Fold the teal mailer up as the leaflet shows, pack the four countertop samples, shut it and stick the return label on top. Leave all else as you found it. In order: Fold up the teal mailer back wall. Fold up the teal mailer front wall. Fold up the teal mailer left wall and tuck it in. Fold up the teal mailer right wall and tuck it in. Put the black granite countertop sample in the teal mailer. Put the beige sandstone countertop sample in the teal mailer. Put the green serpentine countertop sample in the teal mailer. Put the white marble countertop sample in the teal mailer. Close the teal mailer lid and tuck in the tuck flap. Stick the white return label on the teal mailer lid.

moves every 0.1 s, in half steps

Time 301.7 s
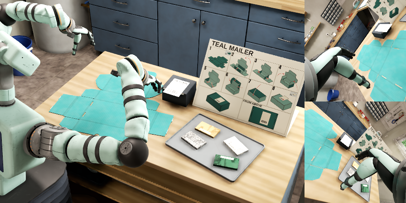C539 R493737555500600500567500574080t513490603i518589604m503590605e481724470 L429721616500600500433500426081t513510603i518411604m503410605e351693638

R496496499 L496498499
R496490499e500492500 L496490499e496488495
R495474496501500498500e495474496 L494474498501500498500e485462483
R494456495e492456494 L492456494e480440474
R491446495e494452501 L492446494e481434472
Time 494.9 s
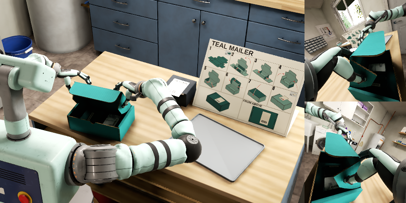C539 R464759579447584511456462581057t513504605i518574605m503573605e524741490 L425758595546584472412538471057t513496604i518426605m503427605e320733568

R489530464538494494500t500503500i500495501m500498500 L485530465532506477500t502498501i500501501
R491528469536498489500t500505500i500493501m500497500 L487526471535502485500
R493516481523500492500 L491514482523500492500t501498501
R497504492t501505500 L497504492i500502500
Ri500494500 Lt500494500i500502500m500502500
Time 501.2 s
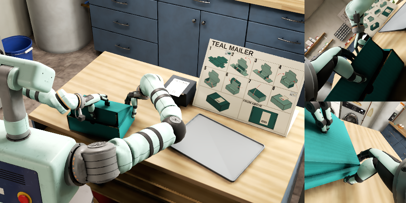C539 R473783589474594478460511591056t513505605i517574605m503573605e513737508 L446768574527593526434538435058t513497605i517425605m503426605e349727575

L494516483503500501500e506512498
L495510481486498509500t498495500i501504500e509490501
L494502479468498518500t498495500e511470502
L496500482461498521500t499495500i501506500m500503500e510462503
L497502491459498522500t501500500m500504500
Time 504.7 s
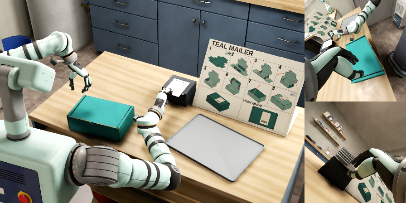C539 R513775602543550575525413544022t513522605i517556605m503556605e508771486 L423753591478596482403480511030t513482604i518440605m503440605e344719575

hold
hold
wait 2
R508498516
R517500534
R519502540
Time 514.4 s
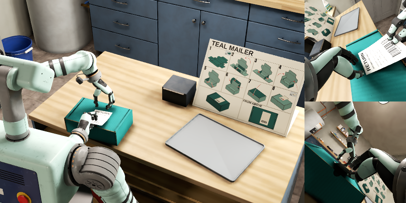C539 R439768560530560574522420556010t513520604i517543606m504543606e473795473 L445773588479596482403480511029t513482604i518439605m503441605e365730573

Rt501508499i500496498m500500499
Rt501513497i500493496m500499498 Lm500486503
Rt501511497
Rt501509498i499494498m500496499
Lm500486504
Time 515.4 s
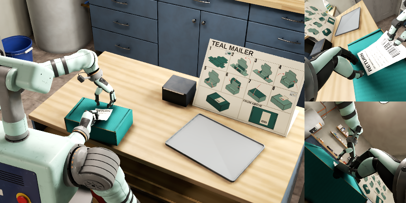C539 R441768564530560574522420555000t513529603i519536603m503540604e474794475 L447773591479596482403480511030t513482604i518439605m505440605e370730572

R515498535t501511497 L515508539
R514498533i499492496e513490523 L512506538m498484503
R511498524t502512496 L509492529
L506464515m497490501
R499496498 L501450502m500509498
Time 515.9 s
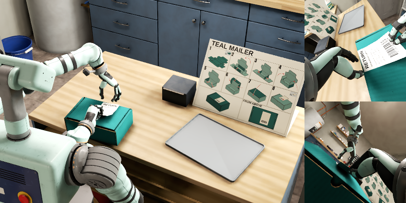C539 R444769571529560574523420556000t512528604i515536603m503539604e476792479 L451770600478596481403480511037t513482604i518439605m503426608e380726568

L498468494m501513497
hold
hold
Lm500502499
Lm500501500
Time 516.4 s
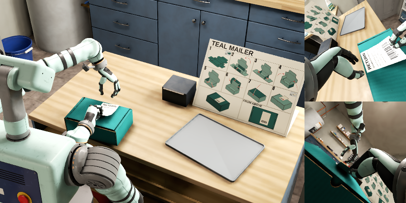C539 R444768571529560574522420556000t512528604i515536603m503539604e476792479 L451767600478596482403480511031t513482604i518439605m504438605e380724568

L495498493
R494500489500502500500 L488498473500502500500
R487504483500504500500 L479498450500504500500
R487504481500504500500 L474500441e441508520
R487504483500504500500 L475504445500502500500
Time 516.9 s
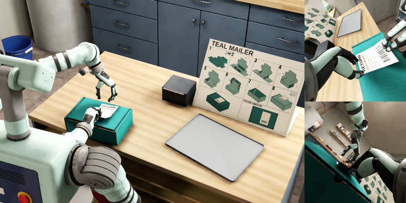C539 R442769568531560574524420555000t512528604i515536603m503539604e474793477 L447767591477596483403479513031t513482604i518439605m504439605e370726572

R492502490 L484514463498502501500
L495522481
L498526488
L497526491
L498514494
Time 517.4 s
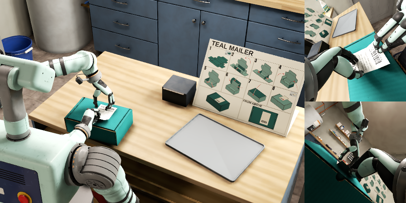C539 R441770567532560573524420555000t512528604i515536603m503538604e472794477 L445773586477596482403480514030t513482604i518439605m504440604e365730573

L495508498
L496506500m499498502
Lm499497502
Rt501510497i501494497m500499500
Rt500504499i501498499m500499500 Lm499496502
Rt500499500i500501500m500501500 Lm499495503
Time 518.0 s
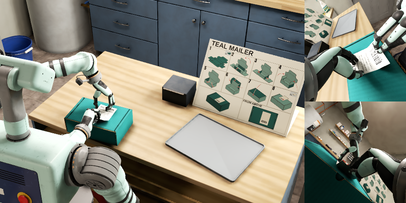C539 R442770567532560573524420555000t512528604i517536603m503538604e472794477 L445773585478596482403480514029t513482604i518439605m504442604e365730573

Rt500499500i498501501m500502500
Rt500498500i498502501m500503500 Lm499494503
Rt500498500i499503501m500503500 Lm499494503
Rt501495500i499512502m500510501
Rt501494500i500515502m500512501 Lm499493503
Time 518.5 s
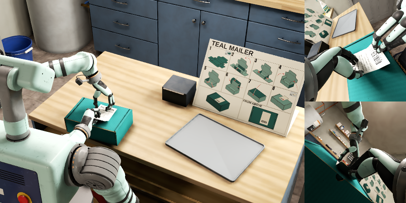C539 R441770567532560573524420555005t512523604i515540604m503542604e472794477 L445773585478596482403480514029t513482604i518439605m504441604e365730573

Rt501495500i501513501
Rt501496500i502507500m500506501 Lm499493504
Ri502503500 Lm499492504
Rt502499500i502501500
R499498496t502500500
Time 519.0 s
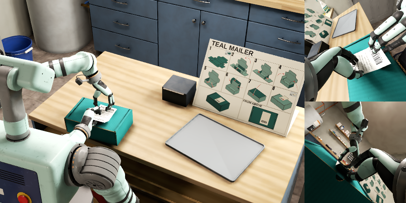C539 R441770567532560573524420555023t512518604i517553605m503553605e472794477 L445773585478596482403480514029t513482604i518439605m504441605e365730573

R493498486t502501500 Lm498491503
R488496473t501502500
R481488454 Lm498490503
R486478444t499502500e489508476 L496504500m498489503
R524470455496500501500t499503500e514502480 L495494498
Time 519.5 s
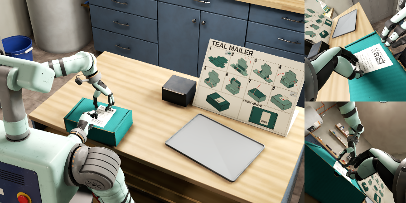C539 R439769560532560573524420555021t514519605i517553605m503553605e471795472 L445773585478596483403480514030t513482604i518439605m503441605e365730573

R570462470492500503500t499504500e537498480 L496482495
R598460487491500503500t499505500e551492483 L494480485m500493501
R607464501489500504500e556486494 L490484472m501502499
R607466514489500504500t500503500e559480504 L484490461m502507498
R605470525491502503500e560474512 L483498459m501507498
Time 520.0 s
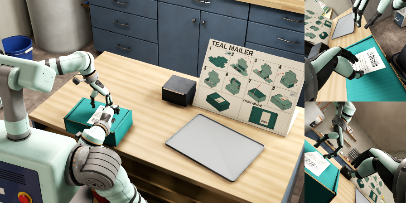C539 R460760556529567568526426562016t513524605i517553605m503553605e484793469 L443770581477596483403479514033t513482604i518439605m502433607e360728574

R608472533489502504500e563470515 L488508474
R611474534489502504500e563464515 L495516491m500502499
R612474533489502504500e565460514 L499518498
R605476531489500504500e562458511 L499518496
R564482517e539472507 L499510496
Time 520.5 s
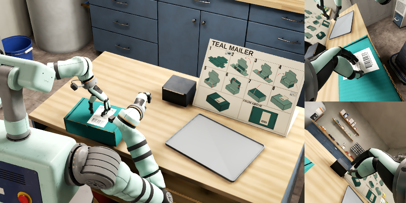C539 R493753565525576560529435570015t513526605i517553605m503553605e501783472 L441773577477596482403479514030t513482604i518439605m503441604e358730574

R520490503e512490504 L495502498
R500496500500502500500e501498502 L492484496m500497502
L492466490
L486470469
L479488450
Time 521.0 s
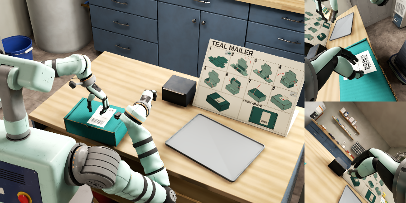C539 R496752566525577559530436570014t513526605i517553605m503553605e503781472 L440770575477596482403479514030t513482604i518439605m503439605e356728574

L482504458
L487514477
L495522491
L497524499
L499516498
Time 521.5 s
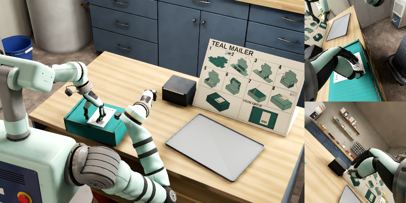C539 R496752566525577559530436570014t513526605i517553605m503553605e503781472 L438773568477596482403479514030t513482604i518439605m504440605e353730574

Lm500500501
hold
Lm500498502
L494504500m500497502
Lm500496503
R496498500
R494498500 Lm499496503
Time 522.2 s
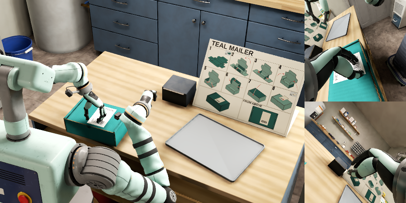C539 R496753566525577559530436570014t513526605i517553605m503553605e503781472 L438774568478596483403480514029t513482604i518439605m504441604e353731574

Lm499495503
hold
L496506500
Lm499494503
L494496496501502502500
L490478489502506499500
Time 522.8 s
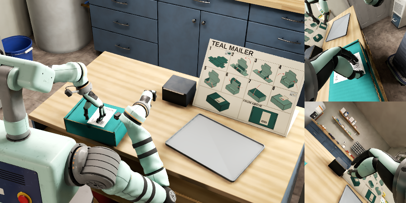C539 R495753566525577559530436570014t513526605i517553605m503553605e503782472 L437773568477596483403480514030t513482604i518439605m503440606e352730574

L486472480507514495500
L485480471517526487500m501501499
L482494464525536480500m501503498
L482502462528538477500m501503498
L482506464529540474500m500502499
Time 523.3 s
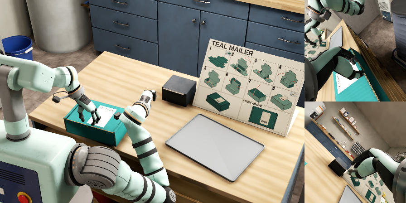C539 R495753566525577559530436570014t513526605i517553605m503553605e503782472 L434771560492599508408490539031t513482604i518439605m504438605e346732574

L481506466529540474500
L483516470524536478500
L489534483516524486500
L499544496510514492500
L504546511
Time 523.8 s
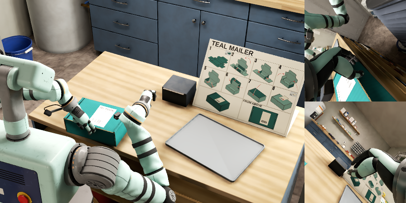C539 R495753566525577559530436570014t513526605i517553605m503553605e503782472 L432779557511596524419495559030t513482604i518439605m503439605e338743571

L508534523
L512514527
L513502529
L514498531
R500498500 L514496533
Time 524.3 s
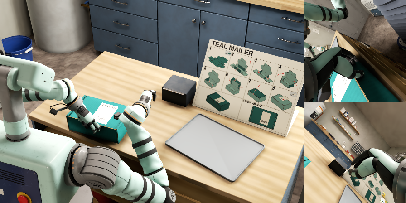C539 R495752566525577559530436570014t513526605i517553605m503553605e503782472 L435783565511597524419494559030t514482604i518439605m504439605e341746570

L514496533t498500500m500501500
L510498526
Lt497501500
hold
L499496498t497501501
hold
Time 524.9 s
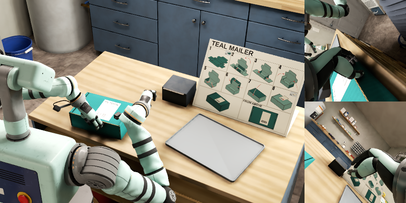C539 R495753566525577559530436570014t513526605i517553605m503553605e503781472 L437783569511597524419494558030t514482604i518439605m504439605e343745570

Rt500494500i500506500m500505500 L493488488t497508500i500494500m500494500
Rt500489500i500512500m500511500 L484474469t496515499i500488500m500488500
Rt500484500i500516500m500516500 L467450468t500518499i500484500m500483500e472478504
Rt500482500i500518500m500518500 L445426484t501518500i500482500m500482500
Rt500481500i500518500m500518500 L428416507495494504500t502516499i500485500m500482500
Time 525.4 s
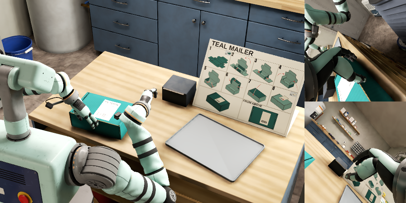C539 R496753566525577559530436570045t513511605i518569605m503569606e503782472 L430773564511596524419494558064t511500605i518423606m504423606e336740571

Rt500481500i500518500m500518500 L416420527487484511500t501511499
Rt500484498m500515499 L411430541480474516500i500494499
Ri500508498 L407440549475466520500
Rt500496499i500504499 L406442552472462523500
L405442554471462526500m500499500
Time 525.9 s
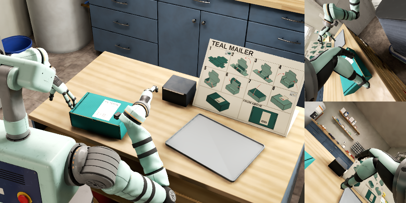C539 R495753566525577559530436570080t513490603i518588604m503589605e503782472 L406755575492599507408490538081t512510603i518412605m504411605e319721569

L403444555473462525500
L403444555472462523500
L425454540479470518500
L464476518489486510500
L491492503497496503500
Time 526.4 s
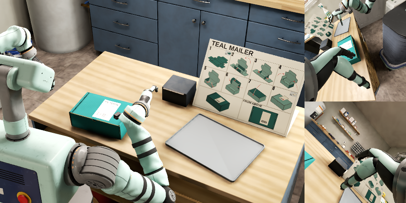C539 R495753566525577559530436570080t513490603i518589604m503589605e503782472 L385743586477596483403480515081t512511603i518412605m504410606e311710564

L500498500
hold
hold
hold
R500496496
R502496495
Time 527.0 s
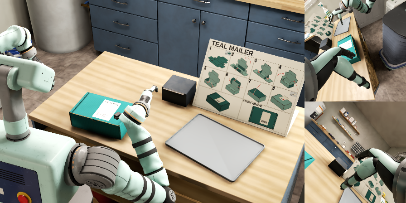C539 R495752566525577559530436570080t513490603i518589604m503589605e503782472 L385744586477596483403479514081t512511603i518412605m504410606e311710564

hold
hold
hold
R499498498
hold
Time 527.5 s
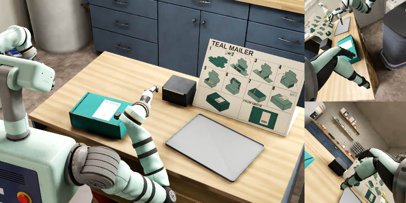C539 R495753566525577559530436570080t513490603i518589604m503589605e503781472 L385744586477596483403479514081t512511603i518412605m504410606e311710564

hold
hold
hold
hold
hold
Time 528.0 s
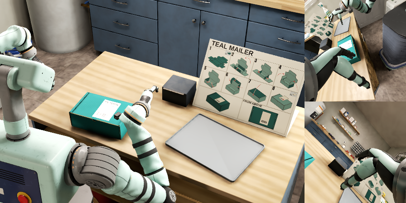C539 R495753566525577559530436570080t513490603i518589604m503589605e503782472 L385744586477596483403479514081t512511603i518412605m504410606e311710564

done
